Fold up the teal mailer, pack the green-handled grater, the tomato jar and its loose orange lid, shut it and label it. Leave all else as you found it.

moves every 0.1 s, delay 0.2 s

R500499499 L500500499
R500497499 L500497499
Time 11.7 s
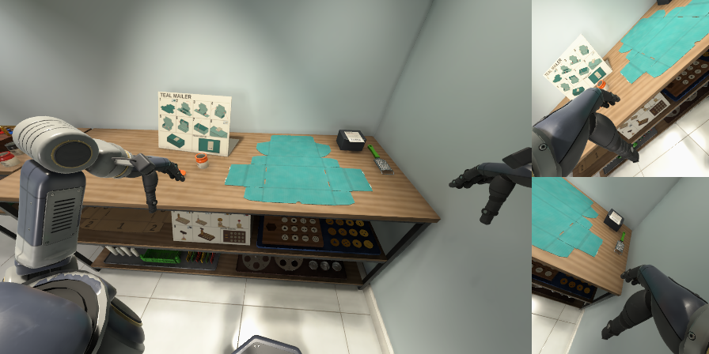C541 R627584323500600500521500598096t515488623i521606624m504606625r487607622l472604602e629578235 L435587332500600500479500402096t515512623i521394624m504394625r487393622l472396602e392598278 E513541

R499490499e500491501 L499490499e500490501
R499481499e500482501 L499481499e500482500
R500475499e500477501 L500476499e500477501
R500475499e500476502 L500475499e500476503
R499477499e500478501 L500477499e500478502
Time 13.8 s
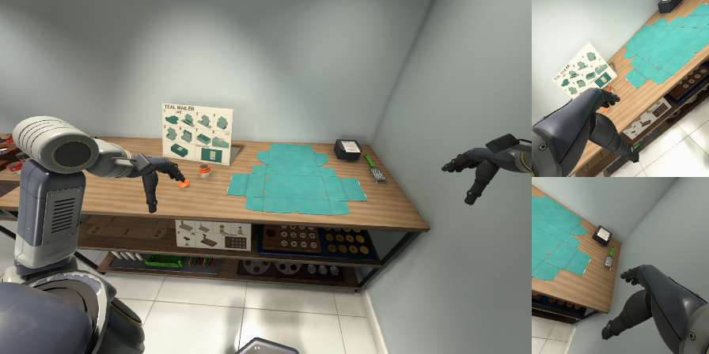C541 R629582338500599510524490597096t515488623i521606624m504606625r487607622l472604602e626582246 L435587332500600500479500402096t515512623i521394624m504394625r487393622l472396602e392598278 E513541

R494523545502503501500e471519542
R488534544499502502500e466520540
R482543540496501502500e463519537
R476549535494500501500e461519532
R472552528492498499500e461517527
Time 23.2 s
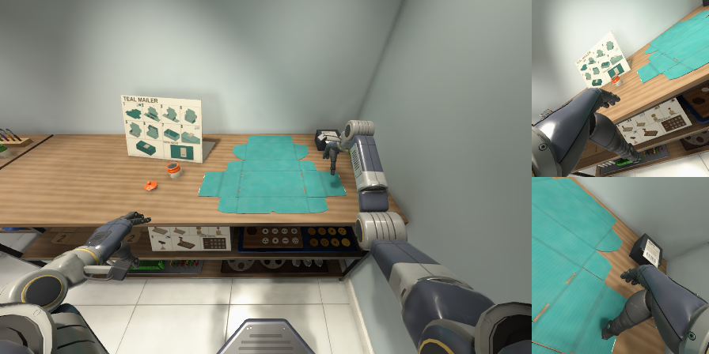C545 R569628396500600491500509600096t515488623i521606624m504606625r487607622l472604602e571602302 L415619303500596529513529405096t515512623i521394624m504394625r487393622l472396602e444636222 E500545

L504505504500500496500
L505507508500500495500e507502509
L507509511500500493500e510503512
L511511514499500491500e511502513
L513513517499500490500e511502515
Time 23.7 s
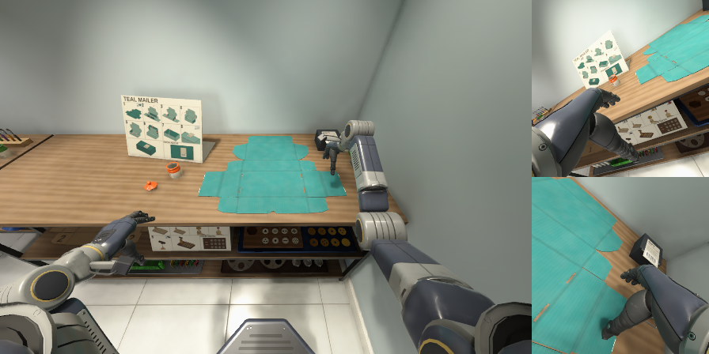C545 R569628396500600491500509600096t515488623i521606624m504606625r487607622l472604602e571602302 L417622306507596529514528405096t515512623i521394624m504394625r487393622l472396602e445636224 E500545

L516513521500501489500e512503518
L519512526500501488500e513503521
L522510530500502488500e512501525
L525508533500503489500e511500527
L526504536500504490500e510499530
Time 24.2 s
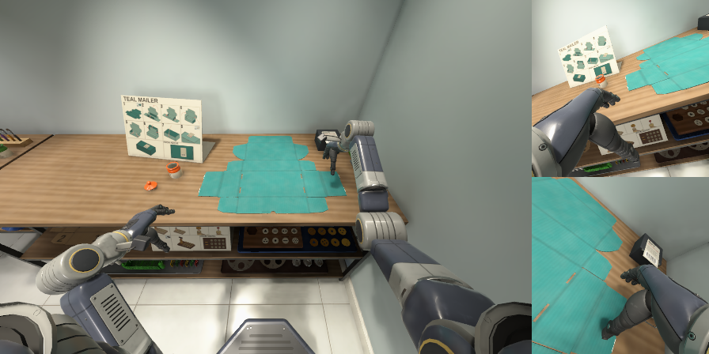C545 R569628396500600491500509600096t515488623i521606624m504606625r487607622l472604602e571602302 L428629320529592527518522404096t515512623i521394624m504394625r487393622l472396602e453638236 E500545

L528500539500504492500e508497532
L528497541500504494500e505496533
L527493541500505496500e501495534
L525489541500505499500e498493535
L523487540501505501500e495491535
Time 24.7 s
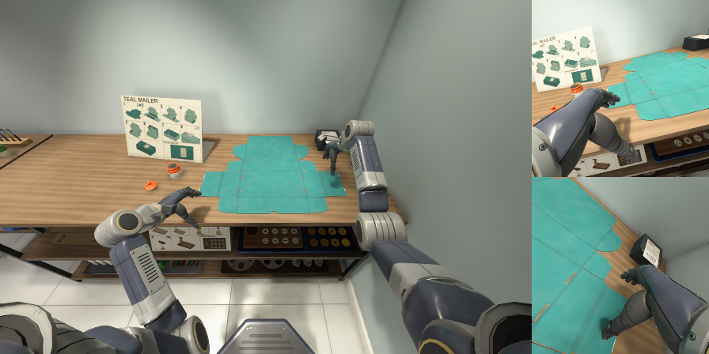C545 R569628396500600491500509600096t515488623i521606624m504606625r487607622l472604602e571602302 L442630340543587523514519403096t515512623i521394624m504394625r487393622l472396602e456637249 E500545

L520485539501504504500e492490534
L516484537500503506500e489488534
L511484534500503508500e486486532
L506485531500502510500e484486529
L502486528500501511500e483485527
